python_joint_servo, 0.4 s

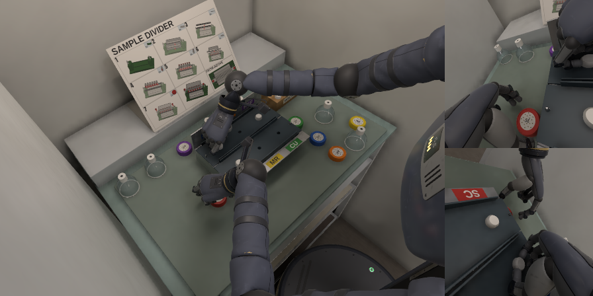R joints 35 24 -34 69 69 -67 -76, 583 -158 76, 18 -2 -98, 8 100 0, 10, tips 18 29 106, 18 63 107, 7 44 66, -10 42 59, -22 41 54. L joints 44 14 -81 86 8 -76 95, 524 -11 58, 4 -13 -99, -97 -26 0, 68, tips 15 -5 124, 24 -88 125, 6 -88 125, -10 -40 66, -21 -39 60. Torso joints 831. Base. Camera 294 348 836, 29 -53 -80, -91 -40 -6
right.servo_j([0.603, 0.424, -0.596, 1.202, 1.201, -1.175, -1.331])
right.gripper.move(0.010)
right.move_thumb(0.018, 0.029, 0.106)
right.move_index(0.018, 0.063, 0.107)
right.move_middle(0.007, 0.044, 0.066)
right.move_ring(-0.010, 0.042, 0.059)
right.move_little(-0.022, 0.041, 0.054)
left.servo_j([0.760, 0.243, -1.406, 1.493, 0.136, -1.323, 1.660])
left.gripper.move(0.068)
left.move_thumb(0.015, -0.005, 0.124)
left.move_index(0.024, -0.088, 0.125)
left.move_middle(0.006, -0.088, 0.125)
left.move_ring(-0.010, -0.040, 0.066)
left.move_little(-0.021, -0.039, 0.060)
torso.move(0.831)
base.move(0.000, 0.000, 0.000)

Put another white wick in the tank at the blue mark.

right.servo_j([0.604, 0.426, -0.596, 1.207, 1.199, -1.177, -1.326])
right.gripper.move(0.014)
right.move_thumb(0.017, 0.025, 0.107)
right.move_index(0.018, 0.066, 0.107)
right.move_middle(0.007, 0.044, 0.067)
right.move_ring(-0.010, 0.041, 0.060)
right.move_little(-0.021, 0.040, 0.054)
left.servo_j([0.748, 0.224, -1.434, 1.422, 0.118, -1.265, 1.686])
left.gripper.move(0.051)
left.move_thumb(0.015, -0.014, 0.124)
left.move_index(0.024, -0.079, 0.125)
left.move_middle(0.006, -0.079, 0.125)
base.move(0.000, 0.000, 0.001)
